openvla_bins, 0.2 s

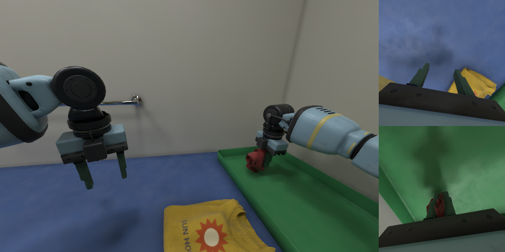R 307 150 554, -2 92 39, 14 39 -91, 10. L -196 122 323, -1 92 39, 88 -17 44, 60. Base. Head -8 18. Camera 376, 0 -95 -31

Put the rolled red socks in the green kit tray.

127 132 134 132 128 128 21 128 128 128 128 128 128 139 128 128 128 128 128
